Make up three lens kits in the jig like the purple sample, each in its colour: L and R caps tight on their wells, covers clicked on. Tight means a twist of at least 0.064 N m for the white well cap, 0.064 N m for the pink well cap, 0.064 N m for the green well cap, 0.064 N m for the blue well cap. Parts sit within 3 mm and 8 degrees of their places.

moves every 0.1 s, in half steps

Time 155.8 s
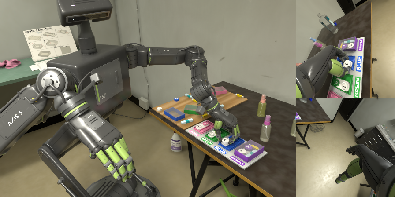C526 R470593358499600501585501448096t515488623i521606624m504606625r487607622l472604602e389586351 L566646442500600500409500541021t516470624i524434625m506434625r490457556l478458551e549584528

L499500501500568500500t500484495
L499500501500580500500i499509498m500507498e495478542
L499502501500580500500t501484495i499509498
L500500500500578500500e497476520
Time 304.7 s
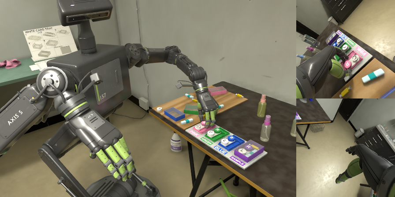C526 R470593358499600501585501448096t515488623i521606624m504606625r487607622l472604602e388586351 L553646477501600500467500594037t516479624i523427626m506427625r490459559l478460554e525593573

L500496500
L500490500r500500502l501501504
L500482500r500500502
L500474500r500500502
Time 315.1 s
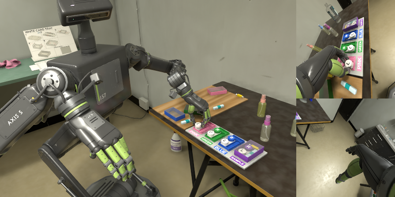C526 R470593358499600501585501448096t515488623i521606624m504606625r487607622l472604602e389586351 L545644473500600500409500542022t516472624i523433626m506436625r490458558l479460553e529609559

L500510500
L499508501
hold
Lr500500501
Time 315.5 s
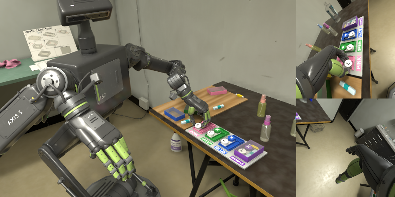C526 R470593358499600501585501448096t515488623i521606624m504606625r487607622l472604602e389586351 L545646473501600500409501542022t516472624i523434626m506436625r490458558l479460553e529610559

Lt500493498i500506498m500501499r499500500
Lt501491498i499507498r500500499l500499499
Lt501490497m500502499r500499498
L500502500i499508498l500499498
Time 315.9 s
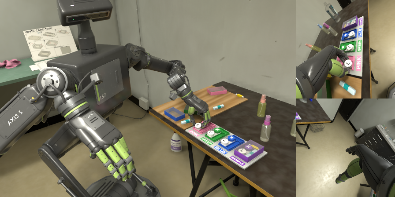C526 R470593358499600501585501448096t515488623i521606624m504606625r487607622l472604602e388586351 L545646473501600500409500542021t515471624i524434626m506437624r490458557l478459552e529610559

Lt502489497
Lt502488497i499509497m500502499r500500499
hold
L500500500500522500500t502485496i498511497m500504499
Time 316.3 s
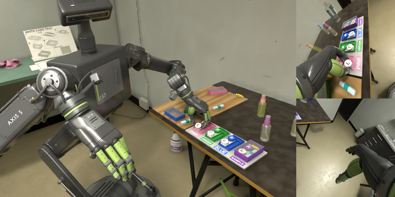C526 R470593358499600501585501448096t515488623i521606624m504606625r487607622l472604602e389586351 L545646473501600500409500542020t515471624i524434625m506437624r490457556l478458551e529610559

L500500500500556500500
L501500501500578500500t502484495
L501500501499586501500e492432548
L501500499499588501500
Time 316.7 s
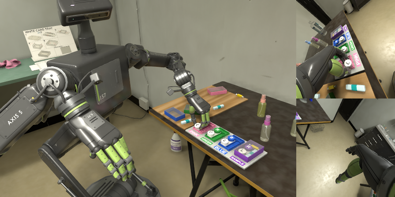C526 R470593358499600501585501448096t515488623i521606624m504606625r487607622l472604602e388586351 L545646473501600501441500581019t515470623i523434625m506438624r490457556l478458551e527599569

L501500499497588500500
L501500499497586500500
L503500500499584501500
L500500500499582501500
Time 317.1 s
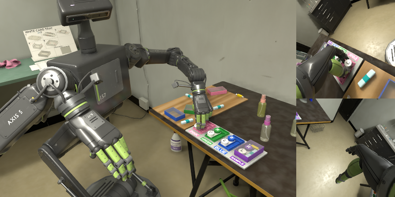C526 R470593358499600501585501448096t515488623i521606624m504606625r487607622l472604602e388586351 L545646473501600501500499600019t515469623i523433626m506438624r490457556l478458551e528595569

L499500499499574501500t501490498i499508498m500502500
L499500499500544500500t500498500i500502500m500501500
L500500500500516500500t500501500i500498500m500498500
Lt500503500i500496500m500496500
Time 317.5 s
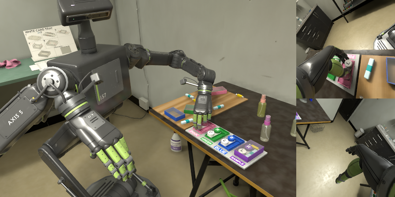C526 R470593358499600501585501448096t515488623i521606624m504606625r487607622l472604602e388586351 L545646472501600500534500594021t515471624i524433626m506438624r490457556l478458551e531597565

L499500501t500504500i500495500m500495500
Lt500503500i500497500
Lt500502500m500496500r500501502l500501501
Lt500502500m500497501r500502504l501503503
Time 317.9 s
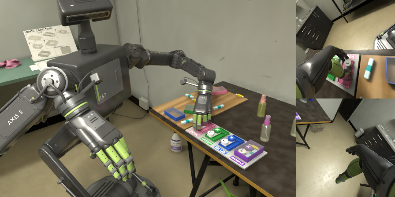C526 R470593358499600501585501448096t515488623i521606624m504606625r487607622l472604602e388586351 L545646472501600500534500594029t515475624i524428626m506433624r490457556l478459551e531597564

L500498500500490500500i500501500m500497501r500501503l501502505
L501496501500458500500m500498501r500501506
L501496501500430500500t500501500r500501505l500500502
L499496501499418499500r500501505l500500502
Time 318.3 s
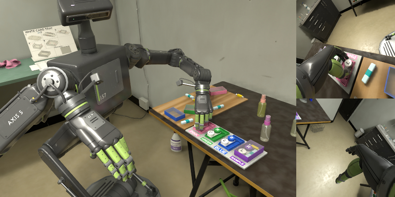C526 R470593358499600501585501448096t515488623i521606624m504606625r487607622l472604602e388586351 L546646473501600500507500600032t515476624i524429626m506430625r490460563l479461556e529595568

L497498500499416499500r500500502e480508520
L499498499500414500500r500500502l500500502e480550500
L501498499500404500500e483580477
L503498500500398500500l500500502
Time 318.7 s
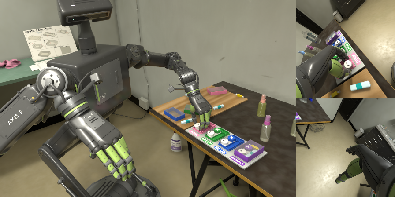C526 R470593358499600501585501448096t515488623i521606624m504606625r487607622l472604602e389586351 L545646473501600500453500589032t515477624i524429626m506430625r490460566l478461558e525603569

L503500500500404500500
L503500500501420499500t500496500i500506499m500505500l501500501
L500500500501454499500
Li500506500m500505500
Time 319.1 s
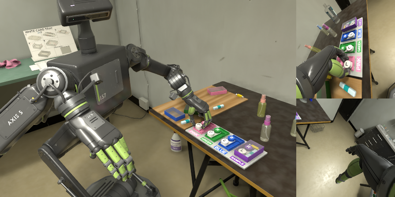C526 R470593358499600501585501448096t515488623i521606624m504606625r487607622l472604602e389586351 L545646472501600499410501544028t515475624i524432625m506432625r490460566l479461559e525616558

Lt500500501i500504500m500505500
Lt500502500i500499500m500505500
Lt500499500i500501500m500501500
Lt501491498i499504499m500502499r500500499l500500499
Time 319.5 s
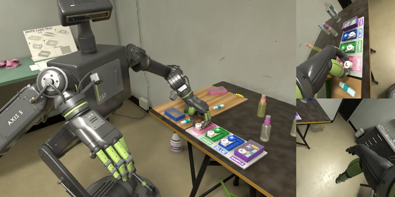C526 R470593358499600501585501448096t515488623i521606624m504606625r487607622l472604602e389586351 L545646472501600500409501541025t515475624i524435625m506436626r490460566l479461559e525617558

Lt501487497i499506499m500503498r500500497l500500497
L501500501500510500500t501491498i500504499
L501500501500542500500t501491498i500505499m500504498r500500497l501500497
L499500501500572500500t501490497i499506498m500505498r500500497l501499498
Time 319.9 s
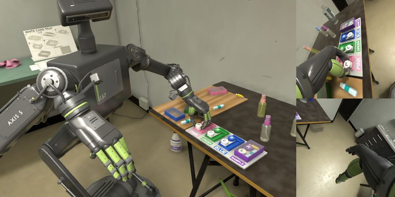C526 R470593358499600501585501448096t515488623i521606624m504606625r487607622l472604602e389586351 L545646472501600500415501553022t515473624i524436625m506436625r490460563l479461556e525614561

L499500501500586500500t501488497i499507498r500500497l501499498
L499498501499592501500t501486497i499508498m499506498r500500497l500500498e500430545
L500498500499592501500t501485496i499509498m499507498r500500497l500500498
L501498501499588501500t501485496l500500498
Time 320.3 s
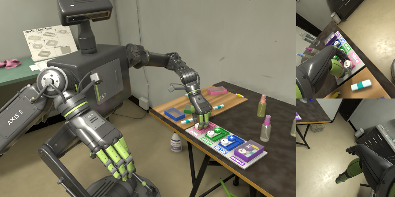C526 R470593358499600501585501448096t515488623i521606624m504606625r487607622l472604602e388586351 L545646473501600501465500594021t515472624i524436625m506437625r491460560l479460554e525601570

L501498501499586501500i498509497r500499498l500499498
L500498500499586501500
L499498499497580500500t501488497i499507498m500505498
L499498499499550499500t500496499i500502499m500502499
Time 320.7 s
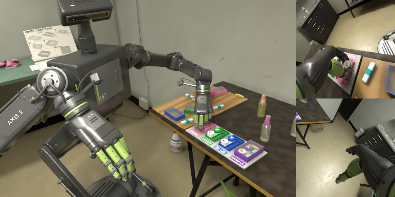C526 R470593358499600501585501448096t515488623i521606624m504606625r487607622l472604602e388586351 L545646472501600500526500597021t515472624i524436625m506437625r491459558l479459552e529601565

L499498501500520500500t500501500i501499500m500499500r500501501l500501501
L499498501500504500500t500503500i500497500m500497500
Lt500504500i500495500m500495500
Lt500505500i500494500m500493500r500500502l500500502
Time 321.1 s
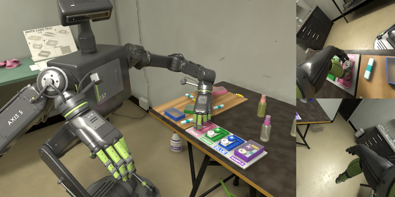C526 R470593358499600501585501448096t515488623i521606624m504606625r487607622l472604602e389586351 L545646472501600500534500594027t515476624i524433625m506434625r491460559l479460553e530602564

Lt500502500i500496500r500500502
Lr499499505l500501505
L499500501500494500500m501500500r499500504
L500498503500466500500r499499503l500500504
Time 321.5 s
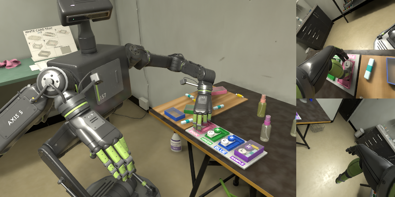C526 R470593358499600501585501448096t515488623i521606624m504606625r487607622l472604602e389586351 L545646472501600500532500595034t515478624i524429625m506429625r490460563l478461557e529602564

L501496501500434500500r500500502l501500502
L499496501500416500500r500500502
L497498500500412500500e475522517
L499498499500408500500l500500501e473556499
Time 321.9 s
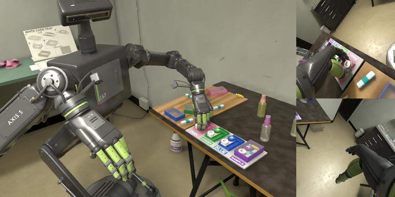C526 R470593358499600501585501448096t515488623i521606624m504606625r487607622l472604602e389586351 L545646473501600500478500598034t515478624i524429625m507429625r490460566l479461559e525601570

L500500500500402500500
L503498500500400497500
L503500500500406497500
L501500501500420500500t500496500i500505500m500505500
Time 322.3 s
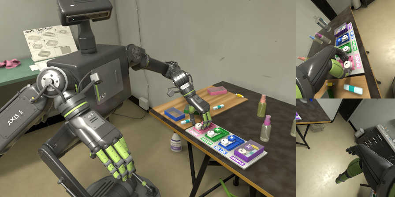C526 R470593358499600501585501448096t515488623i521606624m504606625r487607622l472604602e389586351 L545646473501600500425501566034t515478624i524429625m507429625r490460566l479461560e523615563

L500500500500452500500
L500500500t500496500i500505500m500505500
Lt500496500i499505500m500505500
Li500505500m500505500
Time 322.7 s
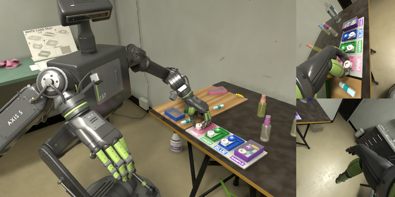C526 R470593358499600501585501448096t515488623i521606624m504606625r487607622l472604602e389586351 L546646472501600499409502541025t515474624i524434625m507434625r490460566l479461560e523620557

L499500501501500501500t500501500i500503500m499500500
Lt500493499i499502499m500502499r500500499l500500499
Lt501486496i499505498m500505497r500500497l501500497
L501500501500508500500t501484496i499506498m500507497
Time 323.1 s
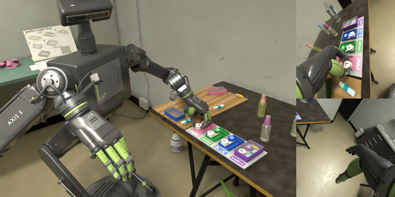C526 R470593358499600501585501448096t515488623i521606624m504606625r487607622l472604602e389586351 L545646473501600500409501541022t515473624i524436625m506436625r490460565l479461559e523620557

L501500501500538500500t501489497i499505499m500506498r500500497l501499497
L501500501500570500500t501489497i499506498m499507498r500500497l501500497
L500500503500588500500t501488497i499507498
L499498501499594501500t501485496i499508498m500508497r500500497l500500498
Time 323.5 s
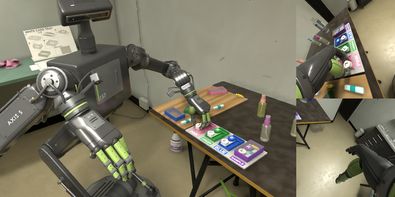C526 R470593358499600501585501448096t515488623i521606624m504606625r487607622l472604602e389586351 L545646473501600501435500576021t516472624i524437625m506437625r490460561l479461555e523610567

L500498500499594501500t501483495i499508498m500508497r500499497l500500498
L500498500499592501500l500500498
L501498501499590501500r500499498l500499498
L501498501497588500500r500499498
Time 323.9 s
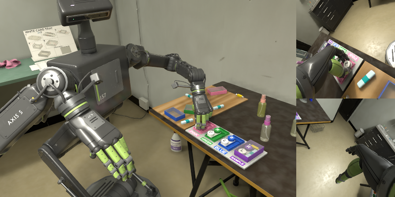C526 R470593358499600501585501448096t515488623i521606624m504606625r487607622l472604602e388586351 L545646473501600501497499600020t516472624i524437625m506437625r490459558l479460553e525603568

L500498500497578500500t500488497i499506498m500506498
L499498499499548501500t499497499i500502499m500502499r500500501l500501501
Lt499501500i500499500m500499500l500501501
Lt500503500i500496500m500496500
